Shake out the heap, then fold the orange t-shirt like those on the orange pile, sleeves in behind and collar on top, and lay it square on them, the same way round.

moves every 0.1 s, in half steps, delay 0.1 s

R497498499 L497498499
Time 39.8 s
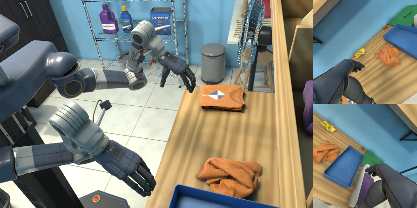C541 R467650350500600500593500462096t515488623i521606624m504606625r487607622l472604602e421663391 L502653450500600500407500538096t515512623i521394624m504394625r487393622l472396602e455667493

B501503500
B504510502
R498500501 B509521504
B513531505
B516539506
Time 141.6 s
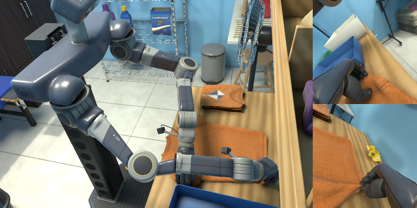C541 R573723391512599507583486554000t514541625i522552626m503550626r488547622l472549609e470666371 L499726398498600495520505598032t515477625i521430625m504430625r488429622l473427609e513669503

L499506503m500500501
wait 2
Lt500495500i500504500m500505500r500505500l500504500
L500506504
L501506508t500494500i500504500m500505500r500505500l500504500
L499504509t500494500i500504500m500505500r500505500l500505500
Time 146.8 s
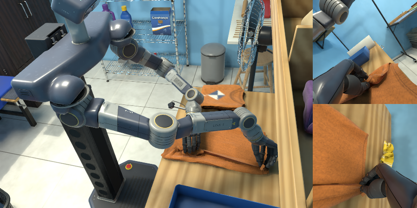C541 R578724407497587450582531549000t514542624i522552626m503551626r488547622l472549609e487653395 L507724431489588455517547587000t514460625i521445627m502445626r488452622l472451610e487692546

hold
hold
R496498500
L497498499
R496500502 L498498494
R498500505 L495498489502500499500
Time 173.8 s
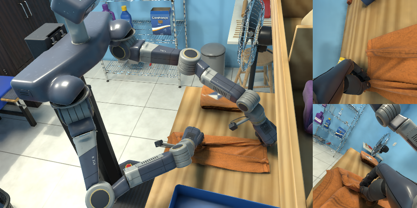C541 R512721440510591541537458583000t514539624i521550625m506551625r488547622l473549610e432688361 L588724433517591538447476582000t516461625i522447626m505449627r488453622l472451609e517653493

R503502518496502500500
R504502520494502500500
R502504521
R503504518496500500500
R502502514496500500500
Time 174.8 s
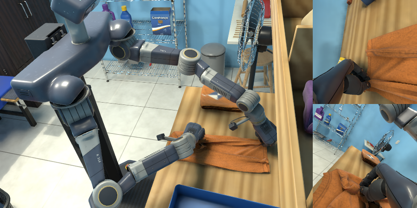C541 R514722446509593536538463585000t514539624i521550625m506551625r488547622l473549610e438687362 L588724433517591538447476582000t516461625i522447626m505449627r488453622l472451609e517653493

Rt506537480l500501500 Lm500515492
Rt504526488i499488495m499496497r499505500l499505500 Lt503470485i497515493m500507494r499495501l499495501
Rt501504497i500507500m499509499r499513500l498514501 Lt500495496i499497498m499493498r500490500l498488501
Rt500487500i500517500m499518500r499521500l499520500 Lt499512499i500486499m498481501r499477502l499481500
Rt500483501i499518500m499517500r500518501l500516500 Lt500516499i502486499m499484499r500483500l500483500
Rt501480502i499516499m499512501r501511499l501508499 Lt499518500i501484499m500487499r500490499l502489499
Rt501491501i499507500m500504501r501504499l501505499 Lt500509500i500493500m500496498r501496499l502494499
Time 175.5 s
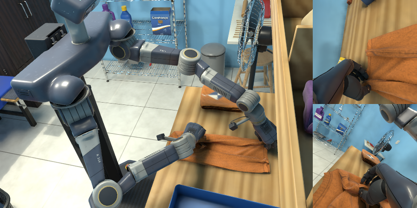C541 R514722446509593537538463585024t515528624i521566626m504568625r487568623l471568610e438687362 L588724433517591538447476581023t515472624i521434625m504432626r487433623l471432610e517653493

Rt500499500 Lt500502501i500498501m500499500
Rt500502500i500499500m500499500 Li500502501r500498500
Lt500492500i500501500m500501500r500502500l500503500
Lt501484497i499505499m500504499r500504500l500504500
Lr500505500l500505500
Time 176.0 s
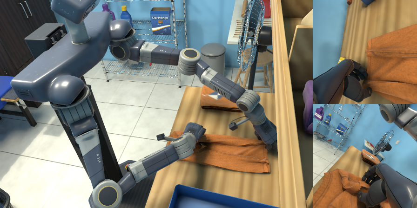C541 R514722446509593537538463585031t515524624i521569625m504569625r487570621l472572609e438687362 L588724433517591538447476582028t515474624i521430625m504431625r488431622l473430609e517653493

Lt501493498i500503499
Lt500501500r500503500l500503500
R498496501 L496494502t499504501i500499500
R498480496 L495480498t499504502i500498501
R498464490e508480483 L495464493t500504502m500500501e504476494
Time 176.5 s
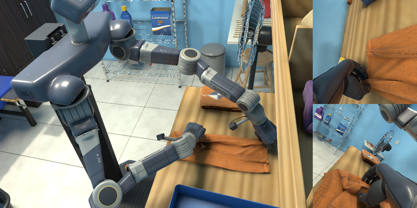C541 R514722446509593537538463585031t515524624i521569625m504569625r487570621l472572609e438687362 L588724433517591538447476582016t516465622i521434624m504434624r488436622l473434609e517652493

R496452484 L494448492t500510502i500498501m500497501r500493500l500493500
R491446480499500503500 L492442492t500508501
R488454477496500502500 L489446505494502502500i500499500
R486466478492500501500 L484454518487508505500
R484474478492500501500 L472460531484510509500
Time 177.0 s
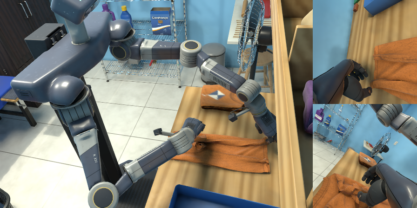C541 R512710441509593535539464585031t515524624i521569625m504569625r487570621l472572609e438681356 L587711431517592536448477582028t515475625i521431626m504431625r488430622l473428609e519645496

R482476477493500503500 L461462542482510510500
R479478476493500503500e493472479 L451466549482510510500
R477480477492498501500e491472480 L443468550482510510500e493498603
R476482475490500502500 L437472552482510508500e487498599
R478484474491500504500 L434476554484510509500e479510594
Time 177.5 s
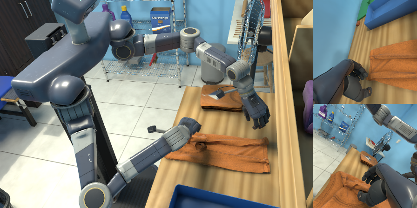C541 R507703433507596527539472588031t515524624i521569625m504569625r487570621l472572609e435674351 L574701443512598517459489591029t515475625i521431625m504431625r488430622l473428609e521643523

R478488474493500503500 L430482551484510509500e473518585
R477492477492500501500 L433488546484510509500e468520579
R480496478492500501500 L436494538487510510500
R482498477493500503500 L437496531491512508500
R483498479493502503500 L437500526495512504500
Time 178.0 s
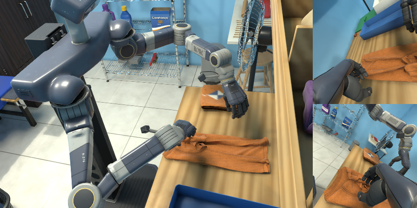C541 R501701426505598520540480590031t515524624i521569625m504569625r487570621l472572609e430669347 L556697455506600503469499595029t515475625i521431625m504431625r488430622l473428609e513647547

R483500479492504501500 L438500524499512503500e476508536
R481500480492504501500 L438502522500512504500e477504533
R483500479493504503500 L438502524500512504500e476504532
R483500481493502503500 L437502525501510502500e476504530
R483500481492502501500 L436504523501510502500e474506531
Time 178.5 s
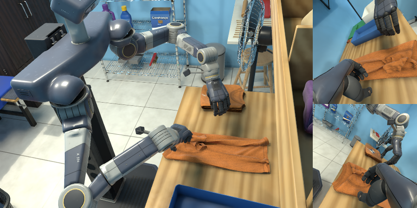C541 R497701420503599512543488589031t515524624i521569625m504569625r487570621l472572609e425666345 L539698462503600501480500598029t515475625i521431625m504431625r488430622l473428609e506650558

R483500481490504502500 L434506524500512504500e473508529
R483500481491504504500 L433506522500512504500
R484500483493502503500 L433508522501512502500
R485502485492502501500 L435510521501512502500
R485502485492504501500 L440510517499510503500
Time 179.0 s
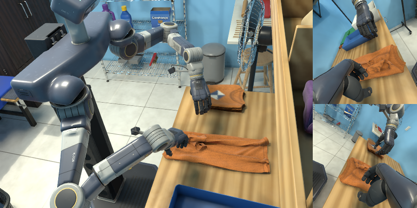C541 R492702415501600504546496589031t515524624i521569625m504569625r487570621l472572609e421663343 L521700468502600501491500600029t515475625i521431625m504431625r488430622l473428609e497652567

R487502486494504502500 L445510514499508503500e475504519
R492502491496502502500 L459508511501506502500
R493502494 L473506507501506502500
R497500497498500501500 L484504504
hold
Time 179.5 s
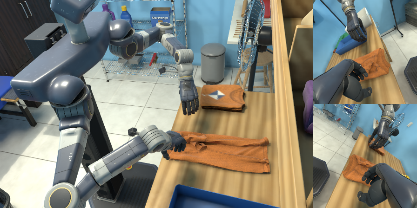C541 R490703412500600500548500588031t515524624i521569625m504569625r487570621l472572609e418661342 L510702471500600500498500600029t515475625i521431625m504431625r488430622l473428609e491654572

hold
hold
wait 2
L499500498
L501502497
hold
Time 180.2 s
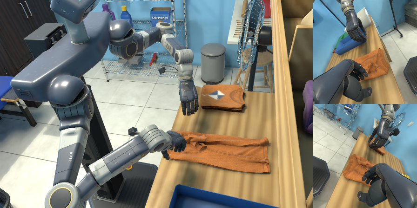C541 R490702412499600500548500588031t515524624i521569625m504569625r487570621l472572609e419661342 L510702471500600500498500600029t515475625i521431625m504431625r488430622l473428609e491654572

hold
hold
R507496495500504500500 L502500490494504500500t500507500i500493500m500493500r500494500l500493500
R519494488500508500500 L509504479487508501500t500511500i500489500m500489500r500490500l500490500
R529494481499512498500 L516508467481510501500l500491500
R536494478499514498500e514490498 L520510459475512502500
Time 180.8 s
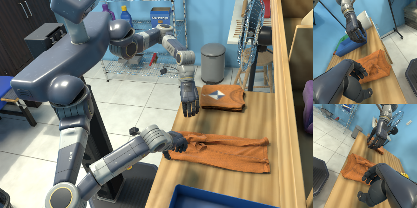C541 R491702411499600500550500587031t515524624i521569625m504569625r487570621l472572609e420660342 L510703469499600497500503600035t515478625i521428625m504428625r488427622l473425609e491657570

R539492479500514500500e518488497 L519510462472514501500
R540492481500514500500e522492500 L518510464474516500500
R541494483500516500500e522496501 L516512467475516502500
R542496482499516498500e522496501 L512514473475514502500
R542496482499516498500e522494501 L511512480475514502500
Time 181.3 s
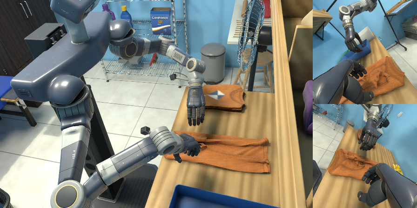C541 R503700404499600500562500578031t515524624i521569625m504569625r487570621l472572609e425658342 L516706457495596472514528595051t515486625i521420625m504420625r488420622l473418609e491671564

R542498482499514498500e525494502 L509512485479512502500
R543500484500514500500 L506514489487506501500
R544500486500514500500 L505514491496502500500
R545498489499512498500 L505514491
R546500491499512498500 L503514492
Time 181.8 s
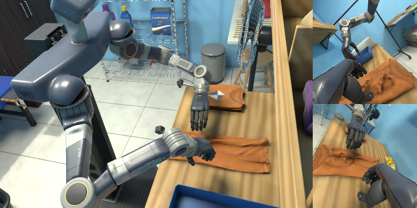C541 R516700399499600500573500569031t515524624i521569625m504569625r487570621l472572609e432657343 L519710452490590458521543588051t515486625i521420625m504420625r488420622l473418609e488681558

R546502491499512498500e534496509 L503514492
R549502492500514500500e537494510 L501514493
R550504496500514500500e540490512 L502516495
R549504499499512498500 L503516497
R543504499499510498500 L501514497
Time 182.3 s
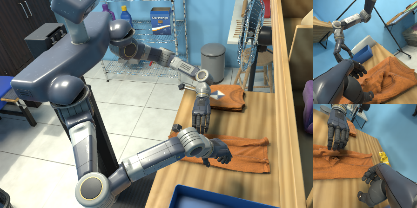C541 R530701397499600500581500559031t515524624i521569625m504569625r487570621l472572609e442655345 L520714450490590459521543588051t515486625i521420625m504420625r488420622l473418609e489682556

R539504499501510497500 L499512498
R529504501499508498500 L498510501
R520502500500506500500 L498506501
L498502501
hold
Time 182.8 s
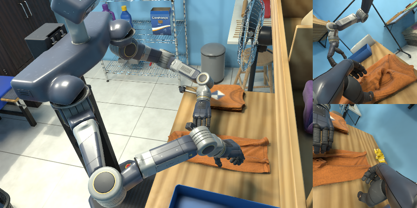C541 R540702397500600500585500552031t515524624i521569625m504569625r487570621l472572609e449655348 L520718449490590458521543588051t515486625i521420625m504420625r488420622l473418609e489684555

hold
hold
L497506499
L497512497
L494510492e508498494
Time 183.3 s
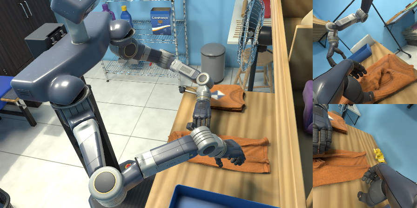C541 R540702397500600500585500552031t515524624i521569625m504569625r487570621l472572609e449655348 L520718449490590459521543588051t515486625i521420625m504420625r488420622l473418609e488684554

L493506488502502499500e512494493
L493502483e512498488
L493500479500500500500e512502486
L493496477e512500486
L493494479e512498486
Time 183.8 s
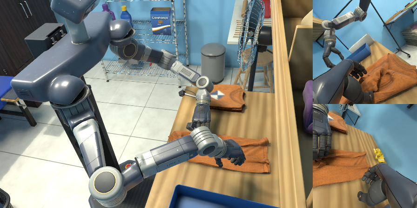C541 R540702397500600500585500552031t515524624i521569625m504569625r487570621l472572609e449655348 L519720446490591459522542588051t515486625i521420625m504420625r488420622l473418609e491684552

L493492479e512498488
L493490479
L493490479
L494490481
L494492481
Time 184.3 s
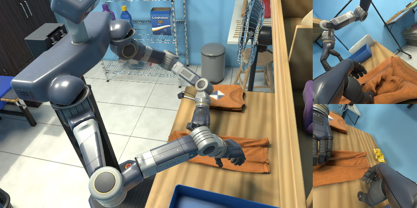C541 R540702397500600500585500552031t515524624i521569625m504569625r487570621l472572609e449655348 L518719439490591459522542588051t515486625i521420625m504420625r488420622l473418609e494683549

L491494480
L493496479
L493496479
L494498481
L493498479e512496486
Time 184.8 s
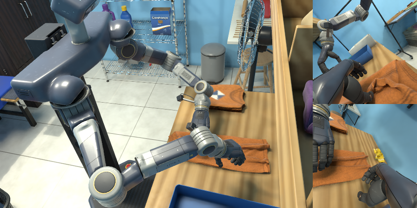C541 R540702397500600500585500552031t515524624i521569625m504569625r487570621l472572609e449655348 L517717434490591459522542588051t515486625i521420625m504420625r488420622l473418609e497683545

L493498479e513494486
L491500480
L491500480
L493500479
L495502483
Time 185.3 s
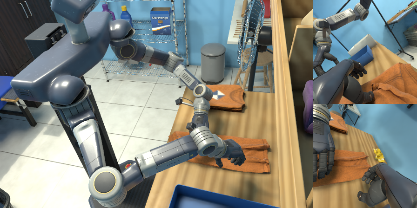C541 R540702397500600500585500552031t515524624i521569625m504569625r487570621l472572609e449655348 L515717427490591459522542588051t515486625i521420625m504420625r488420622l473418609e500682542

L496504484
L495502489
L495498493
L498480496
L501462497e518478501
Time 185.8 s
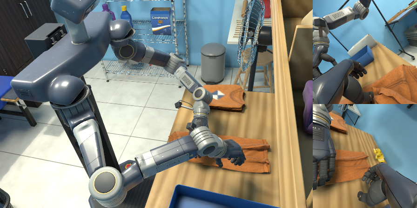C541 R540702397500600500585500552031t515524624i521569625m504569625r487570621l472572609e449655348 L514718423490591459522542588051t515486625i521420625m504420625r488420622l473418609e501683538

L504450500e522470501
L509446501e522470500
L513458501500494500500
L519476503500488500500
L526486511502486499500
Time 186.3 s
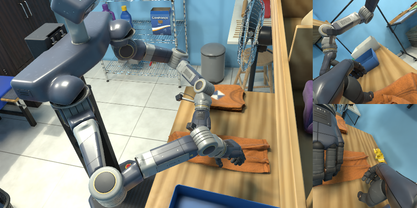C541 R540702397500600500585500552031t515524624i521569625m504569625r487570621l472572609e449655348 L516706422491591459520542589051t515486625i521420625m504420625r488420622l473418609e506676539

L533488516502486499500
L544490523502486499500
L553492528502484499500
L557492532500484500500e500488515
L560492535500484500500
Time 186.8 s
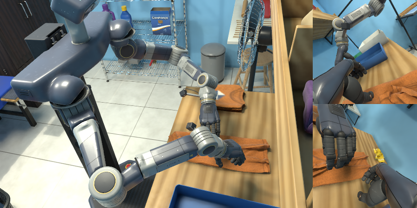C541 R540702397500600500585500552031t515524624i521569625m504569625r487570621l472572609e449655348 L528703427497592460508540591051t515486625i521420625m504420625r488420622l473418609e506673543

L564492534502484499500
L567494535503484501500
L566496533503486501500
L567496530502486499500
L565496525502484499500e511484495
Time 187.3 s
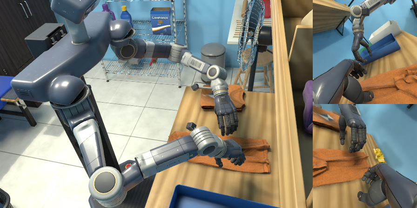C541 R540702397500600500585500552031t515524624i521569625m504569625r487570621l472572609e449655348 L546702436502592461494539592051t515486625i521420625m504420625r488420622l473418609e505671546

L561498522502484499500
L559498516502484499500
L557500511504484498500
L554504505504484498500
L554508503502482499500e515490479
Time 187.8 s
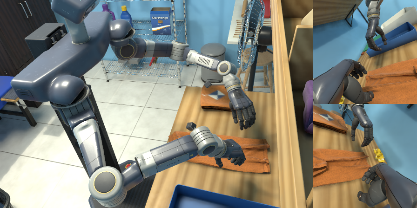C541 R540702397500600500585500552031t515524624i521569625m504569625r487570621l472572609e449655348 L564702442508593464480537591051t515486625i521420625m504420625r488420622l473418609e508668544

L553512502500482500500e514492477
L555516501502484499500e515496470
L556522498502484499500e515498463
L555522496502482499500
L550522496502484499500
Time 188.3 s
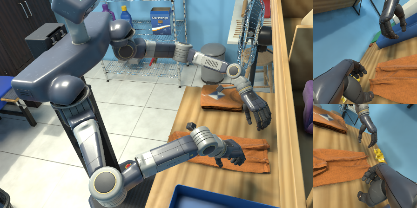C541 R540702397500600500585500552031t515524624i521569625m504569625r487570621l472572609e449655348 L581706442513594467465535587051t515486625i521420625m504420625r488420622l473418609e512666536

L542520495502488499500
L531516496500490500500
L520510496500492500500
L508504499
hold
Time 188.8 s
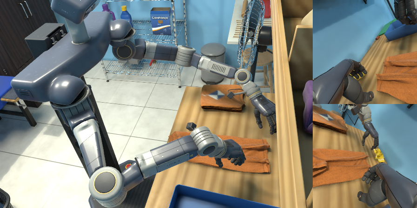C541 R540702397500600500585500552031t515524624i521569625m504569625r487570621l472572609e449655348 L592712440516594470456534583051t515486625i521420625m504420625r488420622l473418609e514666528

hold
hold
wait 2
R510502502500502500500t500498500i500502500m500502500r500502500l500502500 L496500500503498501500t500493500i500505500m500505500r500505500l500505500
R522506506500504500500 L494500496505496502500
R533510510500504500500 L495500493506494504500i500505500m500505500r500505500l500505500
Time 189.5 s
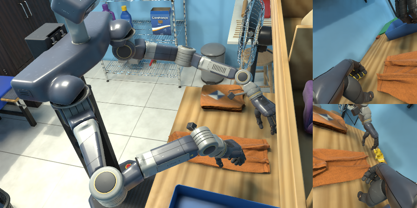C541 R541703397500600500586500552031t515524624i521570625m504570625r487570621l472572609e450655349 L592712440516594471455533583049t515485625i521421625m504421625r488421622l473419609e515666527

R541512511499506498500 L492502492509492507500t500496500i500505500m500505500r500505500l500505500
R543512510499508498500e538494523 L492502492509490507500t501491498i500505499m500503499
R543512510500508500500 L492500492509490507500t500498500i500503500m500503500l500502500
R543512510500508500500 L491500493509492507500t501490498i500505499m500503499
R543514510499506498500 L491502493509492507500t499503500i500500501m500501500e510474483
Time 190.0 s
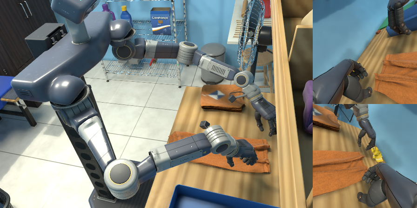C541 R553706399500600500589500546034t515522624i521571625m504571625r487572621l472574609e459655355 L591713438512597480447524581031t516474624i521429625m504428625r488428622l472426609e517660525

R543514510499506498500 L492502492509492507500
R543512510499508498500 L492502492509490507500t499506501
R543512510499508498500 L492502492509490507500i500499500
R543512510499508498500 L492502492509492507500
R543512510500506500500 L493502494511492506500
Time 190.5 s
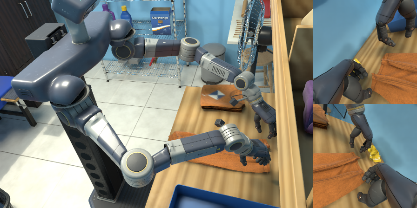C541 R566710402500600500592500540034t515522624i521571625m504571625r487572621l472574609e469656364 L589714436507599489439513578033t515477624i521429626m504429625r488428622l472426609e519654521

R543512510500506500500 L491502493509492505500
R539512510499506498500 L493500494509492505500
R532510508499506498500 L493498494509492505500
R522506506 L494500496506494504500
R515502505499504498500
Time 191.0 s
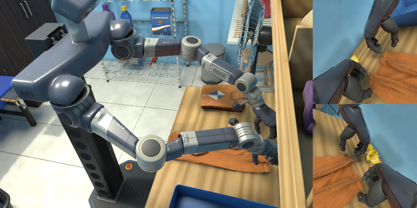C541 R578714404500600500594500535034t515522624i521571625m504571625r487572621l472574609e478656376 L588715435501600499432502573034t515478624i521429626m504429625r488428622l472426609e521650515

R506500504 L496498500
hold
hold
hold
hold
hold
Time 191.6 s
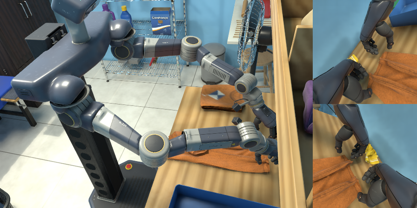C541 R580715405500600500594500533034t515522624i521571625m504571625r487572621l472574609e480656379 L587715435501600500431501573034t515478624i521429626m504429625r488428622l472426609e521649514

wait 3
R496506500 L494506500
R494514500 L494514500503498501500
R492520501 L494522500
R492526501 L491526499500500500500
R492526501 L491526499
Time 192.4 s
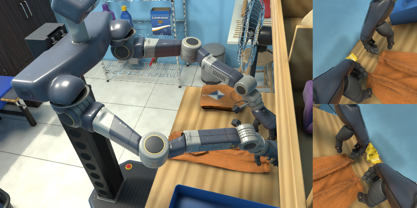C541 R579718405500600500594500533034t515522624i521571625m504571625r487572621l472574609e479657379 L587718435500600501431499572034t515478624i521429626m504429625r488428622l472426609e520651513

R492522501e503506507 L492522501
R494516500 L492518501
R493510499500500500500 L494510500
L496504500
hold
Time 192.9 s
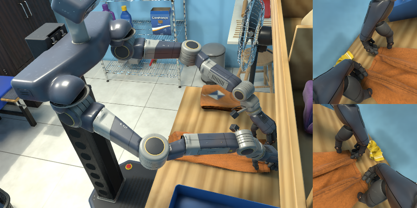C541 R578724405500600500594500533034t515522624i521571625m504571625r487572621l472574609e479660380 L585724435500600500431500572034t515478624i521429626m504429625r488428622l472426609e520654513

hold
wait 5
L498500501
R496502502 L498502501
R496504502 L496506502
R496506502 L496506502
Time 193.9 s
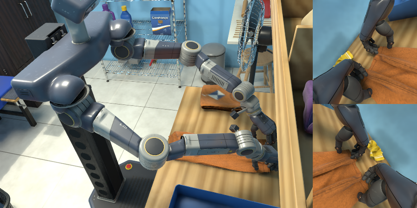C541 R578724405500600500594500533034t515522624i521571625m504571625r487572621l472574609e479660380 L585725435500600500431500572034t515478624i521429626m504429625r488428622l472426609e519655513

R496506500 L498506501
R496504500 L497506499
R498504501 L496506502
R498506501 L496508502m500499501
R496508502
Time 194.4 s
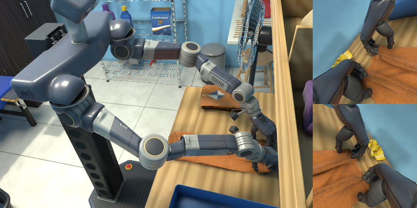C541 R578726405500600500594500533034t515522624i521571625m504571625r487572621l472574609e479661381 L585726434500600500431500572033t515478624i521429625m504429625r488428622l472426609e519656512

R496508500
R496508500 L496508502
Ri501501501
Ri501502501 Li501499500m500498501
Li501498500
hold
Rt500505500i500495500m500495500r500495500l500494500 Lt500495500i500503500m500505500r500506500l500505500
L494508502
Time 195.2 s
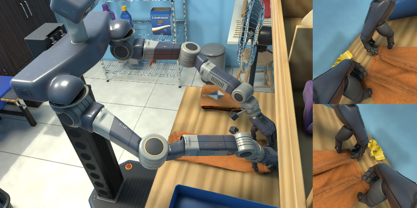C541 R578726404501600500594499533034t515522624i521571625m504571625r487572621l472573609e479661381 L585726435501600500431501572033t515478624i521429625m504430625r488428622l472426609e519656512

R492508501t500505500i500495500m500495500 L493508503t500495500m500505500r500506500l500505500
Rt500505500i500495500m500495500r500495500l500495500 Lt500495500i500504500m500505500r500506500l500505500
R490508502t500505500i500495500m500495500r500495500l500495500 L491508504t500495500m500505500r500506500l500505500
Rt500505500i500494500m500495500l500495500 Lt500495500i500504500m500505500r500506500l500505500
R491508499t500505500i500494500m500494500r500495500l501495500 L493508503t500495500i500504500m500505500r500506500l500505500
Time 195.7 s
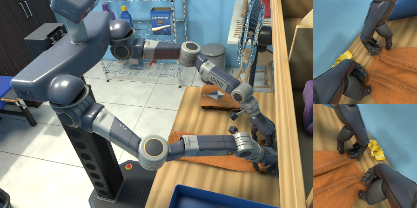C541 R578726405501600500594499533021t515528625i521565626m504563626r487563621l472564609e478661380 L585726435501600499431501572021t515471625i521433625m504437625r488439622l472435609e519656513

R491508499t500505500i500493500m500494500r500495500l501495500 L491508504t500495500i500504500m500505500r500506500l500505500
R489508500t500505500i500493500m500494500r500495500l500495500 L491508504t500495500i500504500m500505500r500506500l500505500
Rt500506499i500492499m500494499r500495500l500496500 Lt500494500i500504500m500505500r500506499l500505500
R492508501t500506499i500492499m500494499r500495500l500496500 L493508503t500494500i500504500m500506500r500506499l500505500
R492508501t500506500i500492499m500494500r500495500l500495500 L491508504t500494499i500505500m500506499r500506500l501505500
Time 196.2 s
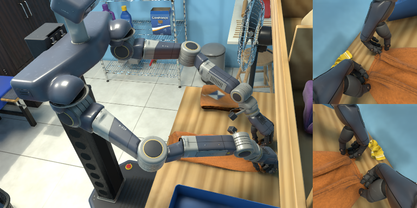C541 R577726405501600500594499533008t515534625i521557626m504556626r487556622l472557609e478661379 L584726435501600499431501572010t515464625i521437625m504442626r488447622l472442609e519656514

R491508499i500498499m500495500r500495500l500495500 Lt500493499i500505500m500506499l501506500
Rt500506500m500494500r500495500l500495500 Lt500493500i500505500m500506500r500503500l500506500
Rt500509499m501494499r500495500l500495500 Lt500494500i500501500m500505500l500505500
Ri500498499m501497498r500496500 Lt500494500m500506500
Rt502519493i499490497m501493496 Lt501490496i500507498m501504498r500499500l501500500
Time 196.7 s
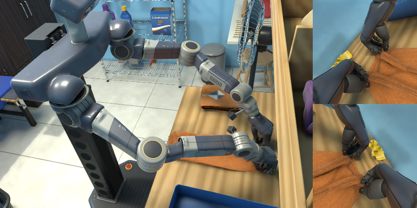C541 R577726405501600500594499533003t515537626i521556626m504552627r487549622l472550609e477661378 L584726435501600499431501572000t515459626i521439626m503448626r488453622l472450609e519656514

Rt504533485i499482493m501489494 Lt503475489i499517495m501509495r500501500l500501500
Rt505541476i498476489m501486492 Lt505461480i499523491m502513493
L494510502t505459477i498523490m502514493r500501500
hold
Lt505474484
